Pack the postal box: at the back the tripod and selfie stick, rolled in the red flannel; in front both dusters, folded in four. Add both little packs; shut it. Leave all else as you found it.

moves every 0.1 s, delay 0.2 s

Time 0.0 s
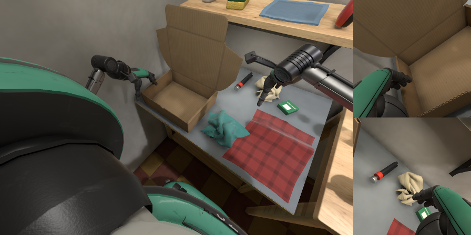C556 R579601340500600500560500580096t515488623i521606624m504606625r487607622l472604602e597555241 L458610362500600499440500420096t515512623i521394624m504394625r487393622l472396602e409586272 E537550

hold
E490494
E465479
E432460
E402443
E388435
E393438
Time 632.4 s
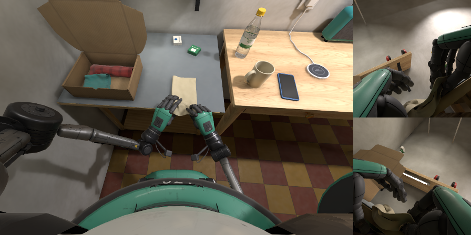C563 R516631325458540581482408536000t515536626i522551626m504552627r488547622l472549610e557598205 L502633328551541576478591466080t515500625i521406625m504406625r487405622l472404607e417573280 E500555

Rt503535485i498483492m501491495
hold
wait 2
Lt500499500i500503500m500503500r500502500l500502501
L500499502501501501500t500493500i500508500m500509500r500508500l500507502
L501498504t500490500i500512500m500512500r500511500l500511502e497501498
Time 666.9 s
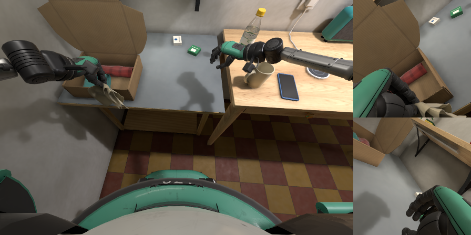C563 R546607372471592526432461562020t515529624i521564625m504564625r488565622l473567610e612543275 L434595332501600505493505400000t511459625i519448626m503448626r488453622l473452610e375528245 E500555

L494507509
L497507509
L498507510
L498506510
L499506509
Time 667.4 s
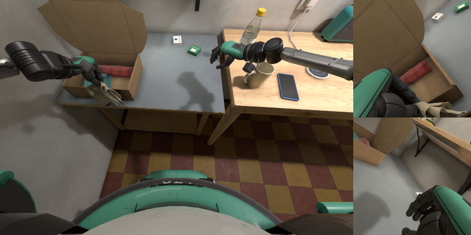C563 R546607372471592526432461562020t515529624i521564625m504564625r488565622l473567610e612543275 L430599337500600505493505400000t511459625i519448626m503448626r488453622l473452610e375528247 E500555

L499507509
L500507509
L500506509
L500506509
L499507509
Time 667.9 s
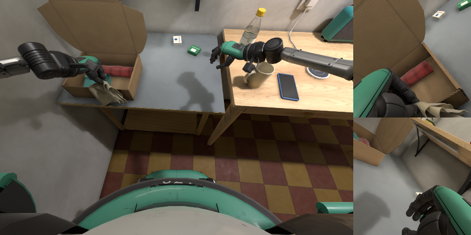C563 R546607372471592526432461562020t515529624i521564625m504564625r488565622l473567610e612543275 L429603343500600505493505400000t511459625i519448626m503448626r488453622l473452610e377527252 E500555

L500507508
L500507507
L500507507501500500500
L500507508
L501507507
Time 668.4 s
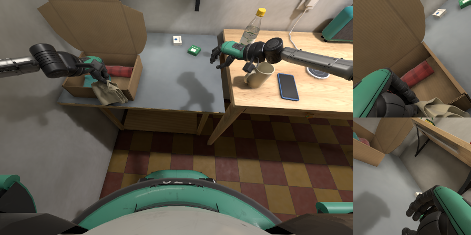C563 R546607372471592526432461562020t515529624i521564625m504564625r488565622l473567610e612543275 L429607347500600505493505400000t511459625i519448626m503448626r488453622l473452610e379527257 E500555

L501507506
L500504504
hold
L500500500
hold
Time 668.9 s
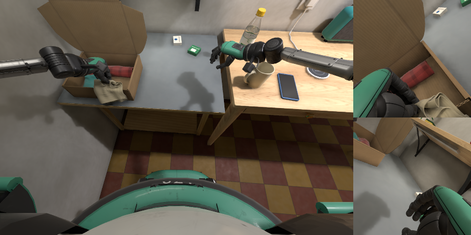C563 R546607372471592526432461562020t515529624i521564625m504564625r488565622l473567610e612543275 L429611350501600506493506400000t511459625i519448626m503448626r488453622l473452610e380528261 E500555

hold
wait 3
L500501500
L501503502
L501505503
L501505503
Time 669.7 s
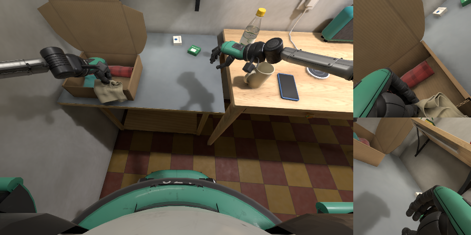C563 R546607372471592526432461562020t515529624i521564625m504564625r488565622l473567610e612543275 L429612351500600506493506400000t511459625i519448626m503448626r488453622l473452610e380528261 E500555

L501504502499500500500
L501504502
L501505502
L502505503
L502504503500501500500
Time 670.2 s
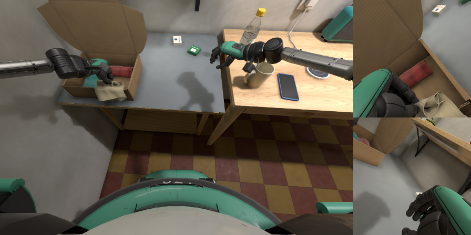C563 R546607372471592526432461562020t515529624i521564625m504564625r488565622l473567610e612543275 L430614352500600505493505400000t511459625i519448626m503448626r488453622l473452610e382529264 E500555

L501504503
L500505503
L501505503
L501504503
L501504503
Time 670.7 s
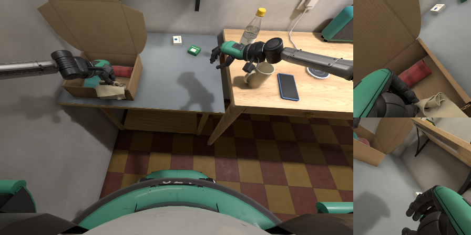C563 R546607372471592526432461562020t515529624i521564625m504564625r488565622l473567610e612543275 L430617354500600505492505400000t511459625i519448626m503448626r488453622l473452610e383530266 E500555

L501504503
L501504503
L501504503
L501505503
L501505503
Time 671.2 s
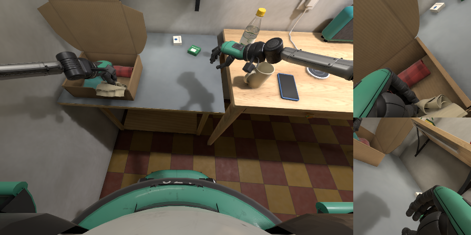C563 R546607372471592526432461562020t515529624i521564625m504564625r488565622l473567610e612543275 L431619356500600505492505400000t511459625i519448626m503448626r488453622l473452610e384531268 E500555

L500504503
L500503504
L501504504
L501504503
L500504503
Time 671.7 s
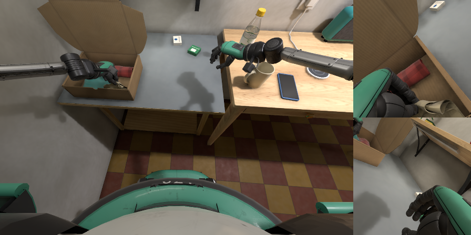C563 R546607372471592526432461562020t515529624i521564625m504564625r488565622l473567610e612543275 L431622358500600505492505400000t511459625i519448626m503448626r488453622l473452610e386532271 E500555

L500503504
L501503504
L501503505
L501503505e505498507
L501503504
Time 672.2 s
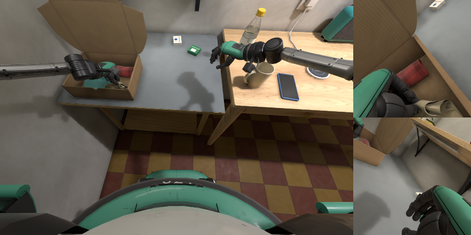C563 R546607372471592526432461562020t515529624i521564625m504564625r488565622l473567610e612543275 L432624360500600505492505400000t511459625i519448626m503448626r488453622l473452610e387533273 E500555

L500502505
L500502505
L500502505
L500502505
L501502505
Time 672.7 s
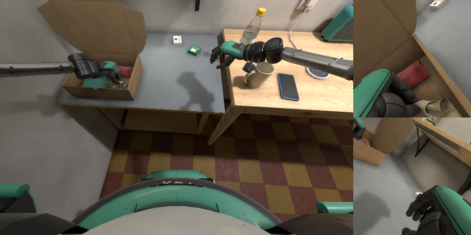C563 R546607372471592526432461562020t515529624i521564625m504564625r488565622l473567610e612543275 L432626362500600505492505400000t511459625i519448626m503448626r488453622l473452610e390532276 E500555

L501502505
L500502505
L500501505
L500501505
L500501505
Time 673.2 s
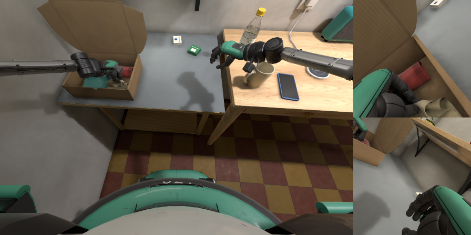C563 R546607372471592526432461562020t515529624i521564625m504564625r488565622l473567610e612543275 L432627365500600505492505400000t511459625i519448626m503448626r488453622l473452610e391533278 E500555

L501501505501500500500
L501501505502500500500
L500501505
L500500505501500500500
L500500505502500500500
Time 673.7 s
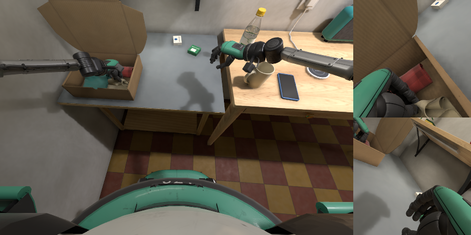C563 R546607372471592526432461562020t515529624i521564625m504564625r488565622l473567610e612543275 L432628368500600506492506401000t511459625i519448626m503448626r488453622l473452610e393534279 E500555

L500500506
L500501506501500500500
L500500506502500500500
L500500505
L500499504
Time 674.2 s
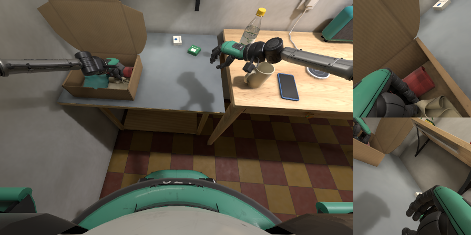C563 R546607372471592526432461562020t515529624i521564625m504564625r488565622l473567610e612543275 L432628371500600508492508401000t511459625i519448626m503448626r488453622l473452610e394535281 E500555

hold
L500500501501500500500
L500500500
hold
hold
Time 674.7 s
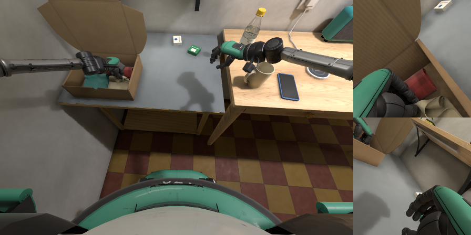C563 R546607372471592526432461562020t515529624i521564625m504564625r488565622l473567610e612543275 L433628373501599510492510401000t511459625i519448626m503448626r488453622l473452610e395536281 E500555

L500499501
L499499502501500500500
L499499503
L499500503501500499500
hold
hold
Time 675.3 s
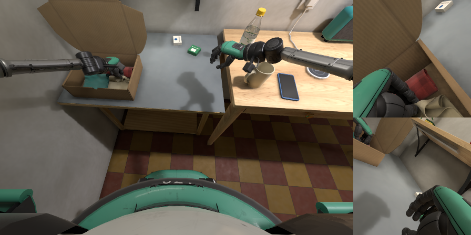C563 R546607372471592526432461562020t515529624i521564625m504564625r488565622l473567610e612543275 L432628373501599511492511401000t511459625i519448626m503448626r488453622l473452610e395537281 E500555

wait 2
L500499500
Lt506476489i501513494m501506496r500497500l499497500
Lt505493496i502501498m501498498r499490501l498488501
L501498500501499501500t504508500i502488501m501491500r500487500l499485500
Lt503511500i501489500m500490500l500487500
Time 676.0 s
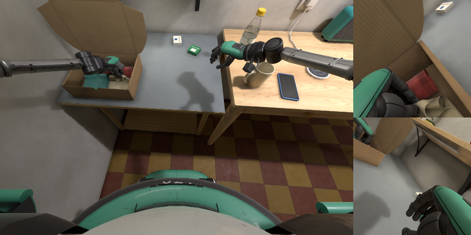C563 R546607372471592526432461562020t515529624i521564625m504564625r488565622l473567610e612543275 L432628374501599512492512401000t511459625i519448626m503447626r488452622l473451610e395537281 E500555

L501498499500500500500t503513501i500490500m500490501r501493499l501493499
L500498499t500507500i500496499m500496500r500495500l501496499
L500497500t500502500i500499500
L500497502i500501500l500499500
L500496504
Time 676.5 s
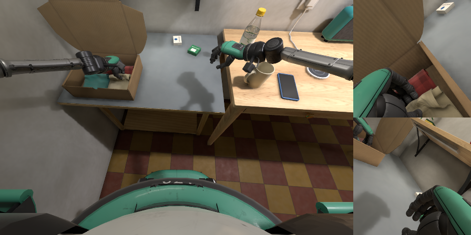C563 R546607372471592526432461562020t515529624i521564625m504564625r488565622l473567610e612543275 L433627374501599512493512401019t515470624i521436625m504436625r488438621l472435609e395537281 E500555

L501495506
L501494507
L501493505
L500491504
L500489502
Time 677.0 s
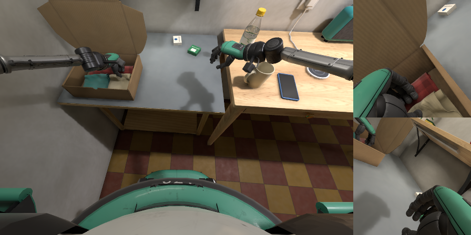C563 R546607372471592526432461562020t515529624i521564625m504564625r488565622l473567610e612543275 L433625376501599512493512401019t515470624i521437625m504436625r487436622l472434609e396536282 E500555

L501487500e499490500
L501484498
L502481498
L501481497
L501480497
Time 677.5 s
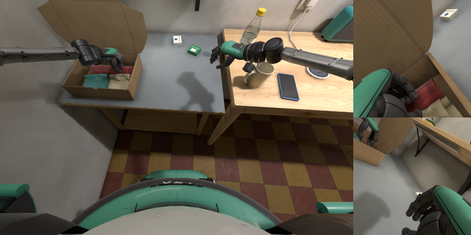C563 R546607372471592526432461562020t515529624i521564625m504564625r488565622l473567610e612543275 L433619377501599512493512401019t515470624i521436625m504436625r487436622l472434609e395531282 E500555

L502481495
L503481495
L504482493
L504481491
L504481488e493490491
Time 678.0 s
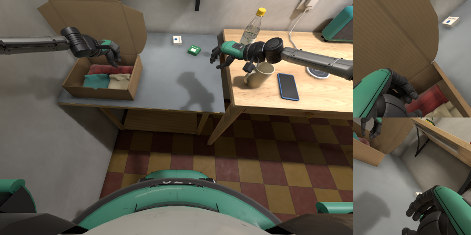C563 R546607372471592526432461562020t515529624i521564625m504564625r488565622l473567610e612543275 L434609375501599512493512401019t515470624i521436625m504436625r487436622l472434609e392527279 E500555

L505480487e493488490
L506480486
L506482487
L504489492
L501497497
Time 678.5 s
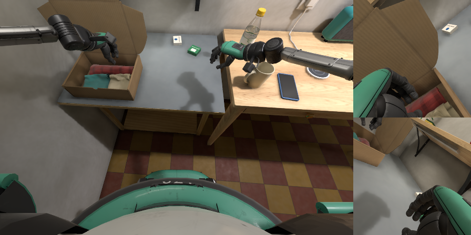C563 R546607372471592526432461562020t515529624i521564625m504564625r488565622l473567610e612543275 L437598369501599512493513401019t515470624i521436625m504436625r487436622l472434609e388522274 E500555

hold
hold
L493498489501500500500
L487496478502500500500
L484496474502500500500
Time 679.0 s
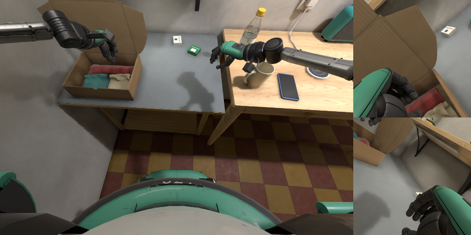C563 R546607372471592526432461562020t515529624i521564625m504564625r488565622l473567610e612543275 L438596367501599512493512401019t515470624i521436625m504436625r487436622l472434609e387522272 E500555

L484497474502500500500
L485498474
L485498474501500500500
L485498474502500500500
L484498473
